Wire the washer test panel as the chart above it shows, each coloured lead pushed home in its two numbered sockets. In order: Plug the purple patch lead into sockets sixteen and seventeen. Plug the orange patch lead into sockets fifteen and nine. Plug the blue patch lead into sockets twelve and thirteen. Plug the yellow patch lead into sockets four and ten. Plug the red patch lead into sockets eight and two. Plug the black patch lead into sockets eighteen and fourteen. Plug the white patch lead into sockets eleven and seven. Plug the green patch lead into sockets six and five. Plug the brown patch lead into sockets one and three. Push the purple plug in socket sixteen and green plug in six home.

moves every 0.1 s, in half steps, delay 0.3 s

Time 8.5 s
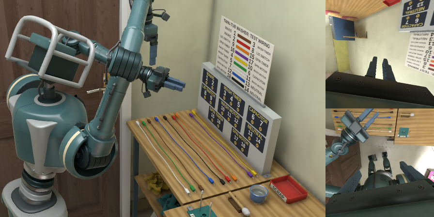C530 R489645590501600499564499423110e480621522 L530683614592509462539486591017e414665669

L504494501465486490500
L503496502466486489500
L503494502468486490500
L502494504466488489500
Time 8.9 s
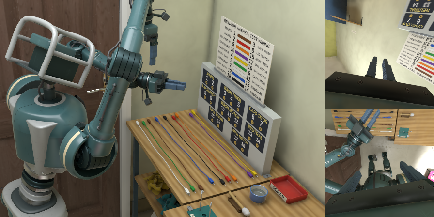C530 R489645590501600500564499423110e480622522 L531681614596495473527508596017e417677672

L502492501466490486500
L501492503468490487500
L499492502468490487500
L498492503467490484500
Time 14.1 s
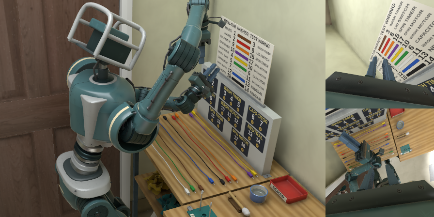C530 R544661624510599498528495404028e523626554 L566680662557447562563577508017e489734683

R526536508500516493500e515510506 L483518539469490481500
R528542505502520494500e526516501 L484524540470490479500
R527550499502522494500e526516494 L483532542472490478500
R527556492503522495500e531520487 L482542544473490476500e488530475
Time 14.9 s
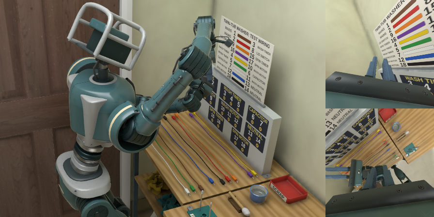C530 R556680626518598496498496400020e532632554 L558691680532467589584553489017e489741674

R526560487503524495500e530526489 L480552542474488477500e487524474
R526560487505526496500 L482552541474490477500
R524560487505526496500 L482550541474490475500
R525562485503524495500e527526492 L480552542474490475500
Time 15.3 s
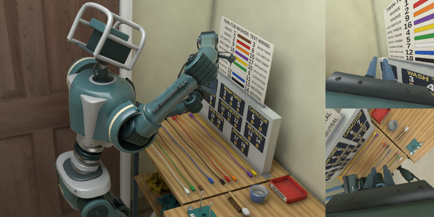C530 R562693623521598496479500402020e538636551 L554703689519481596594533488017e485747668

R526562487503524495500e531530494 L482554541474490475500
R526562487503526495500e528530495 L482552541474490475500
R526560487505526496500e528534495 L482552541473490476500
R525562485505524496500e525534495 L482552541473490476500
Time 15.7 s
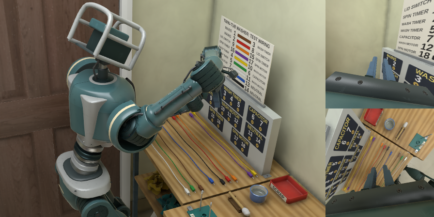C530 R567706620523597495461504408020e543640549 L550714698509497600599513491017e482750666

R526562487503524495500e527536497 L483552539474490475500
R526560487503524495500e528540498 L483552539474488475500
R524558487505526496500e528544495 L484552540474488475500
R525560485503526495500e528546495 L485554539474490475500
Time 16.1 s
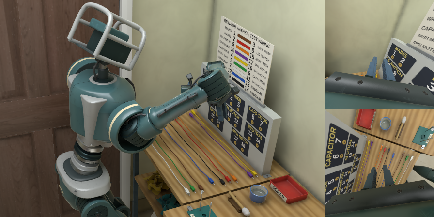C530 R573720617525597493445509417020e549648548 L546726707503517599600493498017e480753665

R526560487503524495500e523540499 L485550536475492476500
R528562488503524495500e523544502 L485552539474490477500
R530562489499522494500e521546508 L488554538470490479500
R535562492493518493500 L497552537469492486500
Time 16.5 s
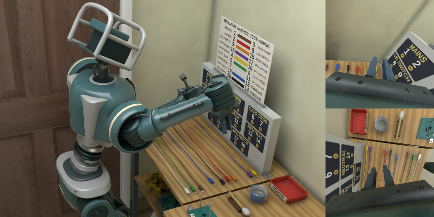C530 R579733614527596491430513430020e555657548 L543737715500535594596475510017e478755664

R539560496490514490500e517542539 L501554537465492490500
R544558499485510490500e516546543 L505552538464494492500
R546562500482510490500e512546552 L508552537463496494500
R545560502482510490500e508548555 L509552536463496497500
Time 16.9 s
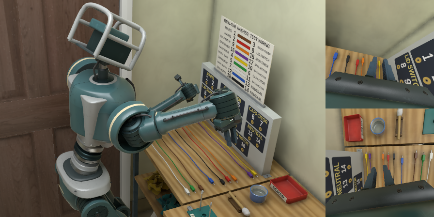C530 R586746612529594485421515441020e559666550 L541749724499555583591466523017e477756664

R543558501484508489500e509558547 L510552534466494496500
R543558505487506491500e506560543 L516552530472496495500e514476532
R539554507490504493500 L521550526480498498500e510480531
R530542509 L518540520e510484521
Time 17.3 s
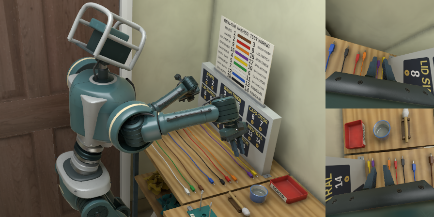C530 R596759612534589471417514445020e562676561 L542760732499576565589471536017e481752667

R518526505 L515524510
R509512501 L508510503498500499500
R502504501500500500500
hold
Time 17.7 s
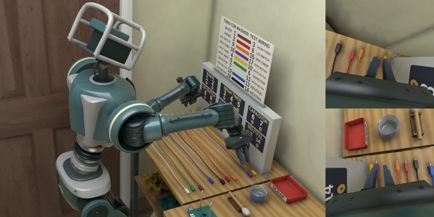C530 R603770614537586464417514447020e563687569 L546770737498583555587474541017e484747672

hold
R504512508 L506512499
R509528516 L512526501
R510544524500498500500 L517538500
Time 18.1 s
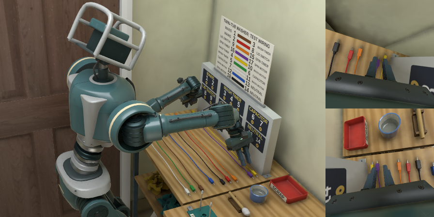C530 R604771614537586464416514447020e562689570 L547771737499584554587474541017e484746673

R512550525 L520542499
R509546516 L517544500
R504536508 L512540501501500498500
R503522502 L504532501
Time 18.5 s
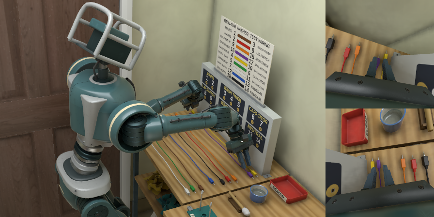C530 R605778618537586464417514446020e562693575 L550777737499584554587474542017e485746673

R506508502 L500522500
R503502502 L498512499
R499500502500498500521
R500500500 L500504500
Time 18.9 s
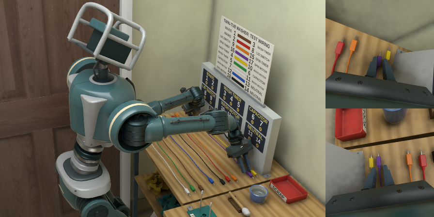C530 R607784619537586465417514446020e560700579 L552785737499584555587474542017e485745673

hold
hold
hold
hold
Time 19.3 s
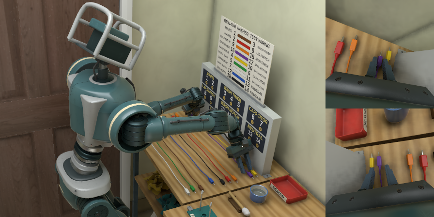C530 R607784620538586465417514445034e560700579 L552785737499583555587474541017e485745673

R500500500500500500479
hold
hold
hold
hold
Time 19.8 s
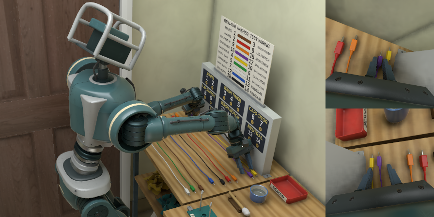C530 R607784620537586465417514445036e560700579 L552785737499584555587474541017e485745673

R505500489
R510500478e508506474
R513502475e509510470
R510504478
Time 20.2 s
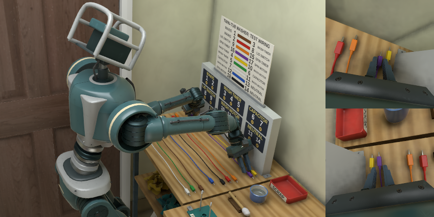C530 R607784620538586465417514445020e560700579 L552785737499584555587474541017e485745673

R509506484
hold
hold
R501506496500502500480 L500504500499500502483
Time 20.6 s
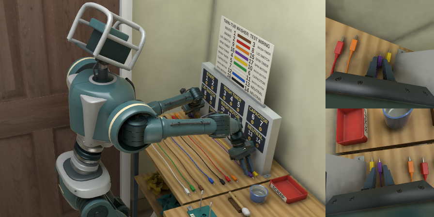C530 R609784615538586465418514445020e562701574 L552785737499584555587473541017e485745673

hold
L500504500500500500500
hold
hold
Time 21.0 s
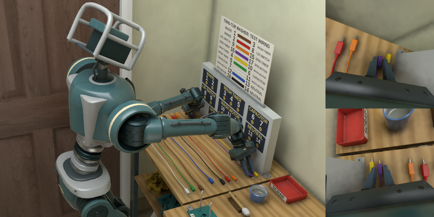C530 R609784615538586466418515445020e562701573 L552785737499584555587474542013e485745673

hold
R498498496 L498494499
R492486494499498502500 L493480495
R474464492500494500500 L483460486503506495500
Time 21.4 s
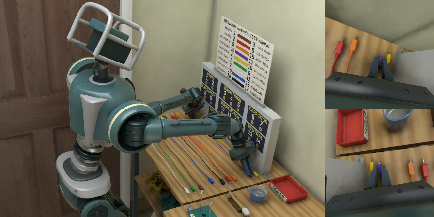C530 R609784615538586465417515446011e562701573 L552785737499584555587474542011e485745673

R455448491500490500500 L470448477507512490500
R441446491500484500500 L460448467509516487500
R436456494500478500500 L462454464509522487500
R449472506500472500500 L477470462507528493500
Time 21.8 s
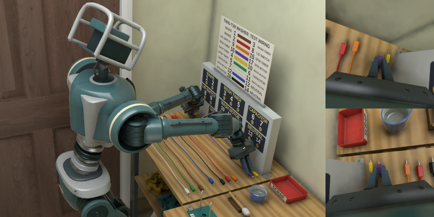C530 R607780613538586466418514444011e563697570 L550781735501583555587472540011e483748671

R468488522499470502500 L498488464506532499500
R480500535499468502500 L512502469502536504500
R486506541502466501500 L519506469501536506500
R488508542503466499500 L522508469503536507500
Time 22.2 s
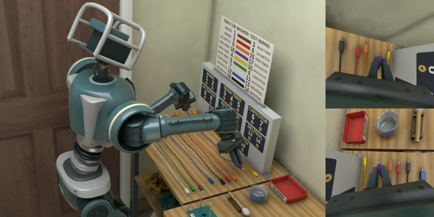C530 R594771613544586473429515431011e564687562 L543771728518579559590462523011e472759664

R487508540503468499500 L520508468503538507500e482508509
R487506540502466501500 L520508468501538506500
R489506541500466500500 L520508468501536506500
R488506542501466498500 L520508468501536506500
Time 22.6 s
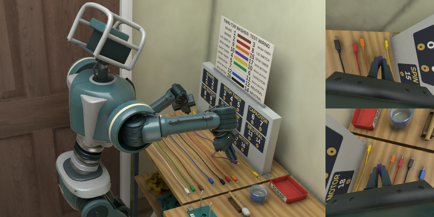C530 R591771621549586485448515416011e564687564 L546772721531578554594465497011e468762663

R489506541503468499500 L520506468503538507500
R491504540502468501500 L522504469503538507500
R491502540502468501500e498496510 L523504467501536506500
R493502541501468498500e496492512 L523504470501536506500
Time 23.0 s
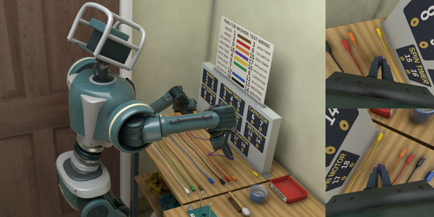C530 R588773630551586498471515406011e563687566 L550774714541579545591470470011e465763665

R494500540501468498500e498498510 L523502470503536507500
R494500540502470501500 L522502469503538507500
R493500541502470501500 L523502467501538506500
R493502541503468499500 L522502469501536506500
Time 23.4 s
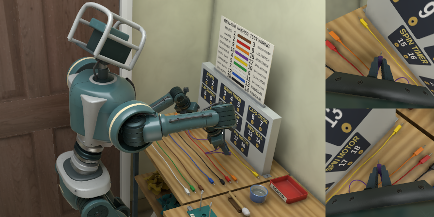C530 R586773639550586512495516401011e563687569 L555774707548581533580475445011e464763667

R493502541501468498500 L522502469501536506500
R494502540500470500500 L523502470501536506500
R497502539502472501500 L525502474501534506500
R510504534503478499500 L530504484502526504500
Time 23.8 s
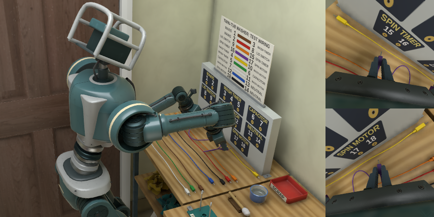C530 R585774648546586524518517403011e562687570 L560775700552583520563479425011e466761670

R524506529501486498500 L536506498501516503500
R527504521500494500500 L533506506499508502500
R521504512 L523504509500502500500
R512502504 L511502505
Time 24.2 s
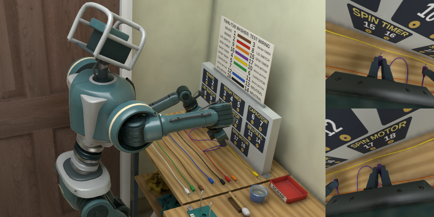C530 R585774656540585533537518409011e562689573 L566775694553585509543482412011e470758673

R504500501 L503500502
hold
hold
R503502502 L506502502
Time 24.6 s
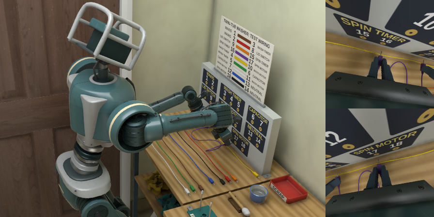C530 R589775659539585534540518410011e561691575 L571776696552585507540482410011e474755675

R508504506 L512502504
R513508509 L517504507
R516508511 L520506509
R518508513 L522504510
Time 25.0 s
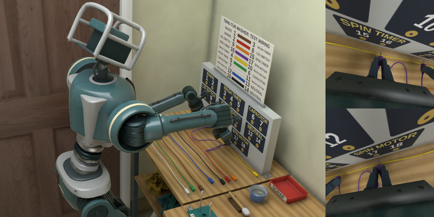C530 R590775659539585534540518410011e561691575 L572777696552585507540482410011e474754675

R519506511 L520504509
R517502507 L517504507
R520500506 L514502505
hold
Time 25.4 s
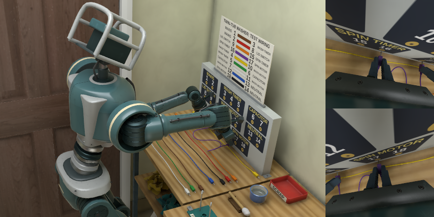C530 R593777662539586534540518410011e561694578 L577778698552585507540482410011e477751675

L503500502
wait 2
R512502504 L509500504
R517500507 L517500507
R525500510 L522500510
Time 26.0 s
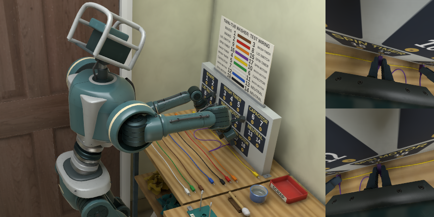C530 R595777663539586534540518410011e560695579 L578778699552585507540482410011e480749676

R530500513 L525500513
R530500513 L522500510
hold
R519500508 L516500509503500495500
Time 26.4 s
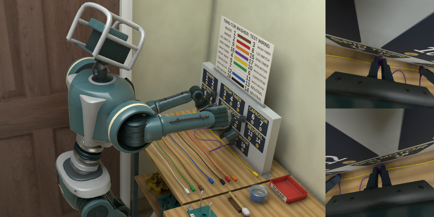C530 R595777663538587533540517410011e560696580 L580778699551586506540482410011e482747676

R514500507 L513500506
R508500503503500495500 L505500503
R502500501 L500500500
R500500500 L498498499
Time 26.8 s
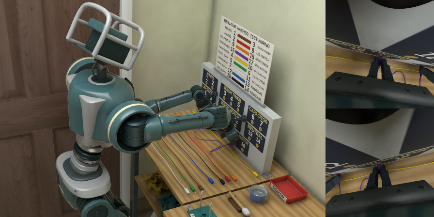C530 R596777663537587533540517410011e559696580 L580778699551586506540483410011e482746676

hold
hold
R494500498502500497500
R487500494502502494500
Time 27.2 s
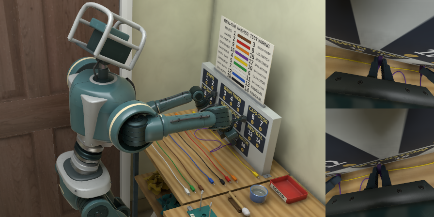C530 R596777663539586534540517410011e560695579 L580778699552585507540483410011e481748676

R478500490504502491500
R470500487504502488500e507502483
R468500487504502491500
R477498491503502492500
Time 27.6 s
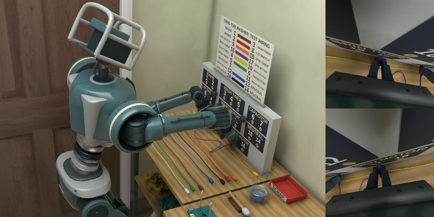C530 R596777663542584535540518410011e560695579 L580778699552585507540483410011e481748676

R491498496503502495500 L498498499
hold
R498500499500500500500
R500500500
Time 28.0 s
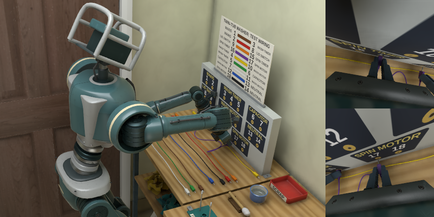C530 R591777661549579537540517410011e561695576 L580778699552585507540483410011e481748676

hold
hold
R504500501
R510500502
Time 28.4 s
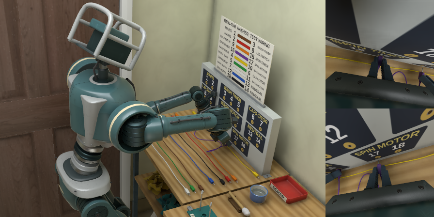C530 R591777661550579537540517410011e561695576 L580778699552585507540483410011e481748676

R515502506
R517502507
R515500506
R512498504
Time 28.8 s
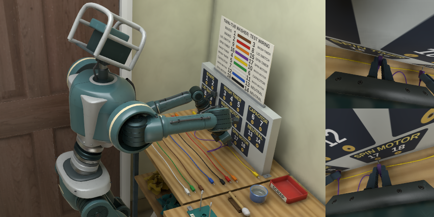C530 R593777661549579537540517410011e561695576 L580778699552585507540483410011e481748676

R512498504
hold
hold
R512500504
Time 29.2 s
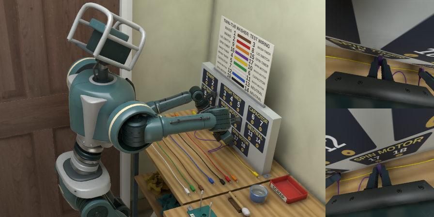C530 R594777662548579537540517410011e561696577 L580778699553585507540483410011e481748676

R514502505
R523502509
R534502511
R540498513
R545498516
R543498515
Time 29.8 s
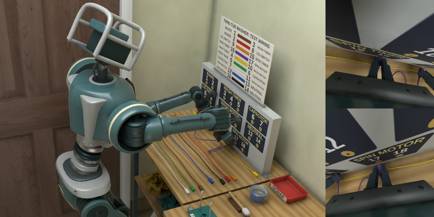C530 R594778663547580537540517410011e561696578 L580778699553585507540483410011e481748676

hold
R532496510
R526496508
R521496505
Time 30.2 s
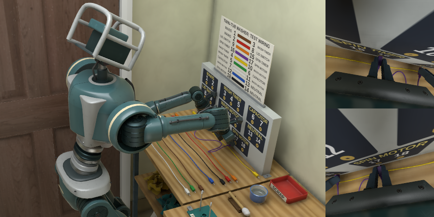C530 R596778663546581536540517410011e560697579 L580778699553585507540483410011e481748676

R515496503
R513496502
hold
hold
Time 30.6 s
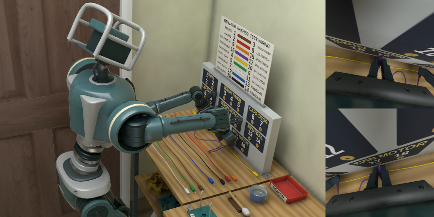C530 R596778663547581536540517410011e560697579 L580778699552585507540483410011e481748676

R507498500
R501498498
R492496494500500500500
R482492490495498507500
R476490488496498509500
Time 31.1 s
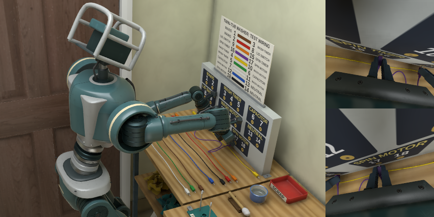C530 R596778663548580537540518410011e560697578 L580778699552585507540483410011e481749676

R485490494496496509500
R492496497
hold
hold
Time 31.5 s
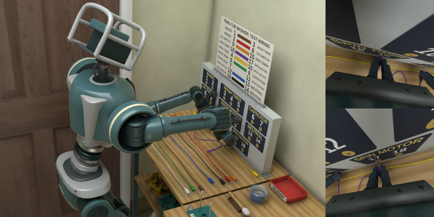C530 R593777662545582536540518410011e561695577 L580778699552585507540483410011e481749676

hold
R504504501
R509506504
R514508507
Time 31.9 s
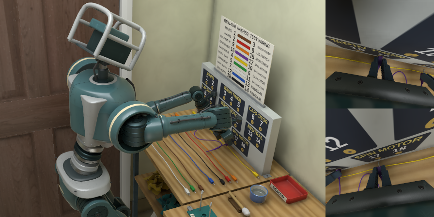C530 R592776661542584535541517410011e561694576 L580778699552585507540483410011e481749676

R519506508
R517504507
R514500505
hold
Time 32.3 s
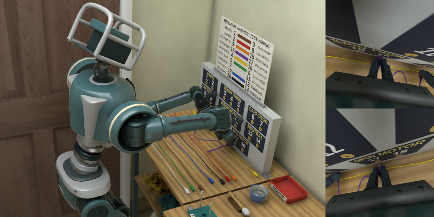C530 R595778662542584535541517410011e561696577 L580778699552585507540483410011e481749676

hold
R509500501501502498500
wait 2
R512502504
R518502505
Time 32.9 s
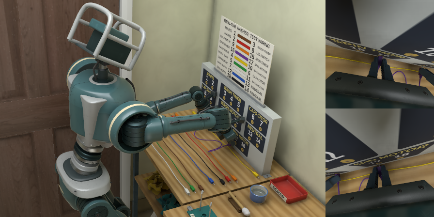C530 R596778663541584535541518410011e560697578 L580778699552585507540483410011e481748676

R523502509
R531502512
R532502510
R530502509
R528502509
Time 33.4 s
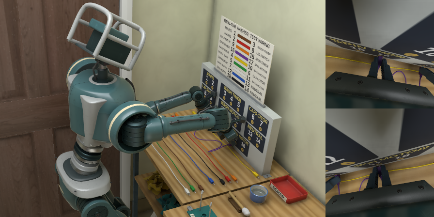C530 R596778664541585535540517410011e560697579 L580778699552585507540483410011e481748676

R524502507
R518502505
R512502504
hold
